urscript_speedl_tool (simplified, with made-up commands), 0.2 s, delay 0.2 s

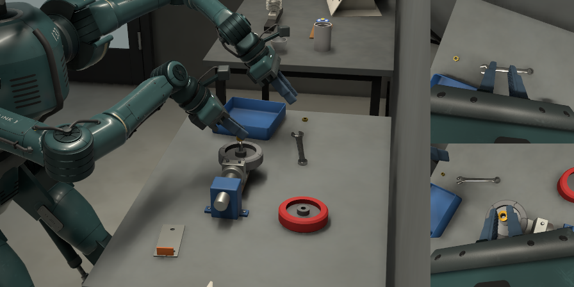R 31 689 1387, 69 70 20, 27 1 -96, 17. L 158 680 1550, 62 77 -11, -17 0 -99, 23. Base. Camera 804, -2 46 89, 100 3 0

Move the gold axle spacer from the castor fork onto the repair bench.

right: speedl(in_tool([-0.003, 0.215, -0.036, -0.12, 0.00, 0.17]), a=5)
right: rq_move(255)
left: speedl(in_tool([0.000, 0.000, 0.000, 0.00, 0.00, 0.00]), a=5)
left: rq_move(202)
set_base([0.000, 0.000, 0.00])
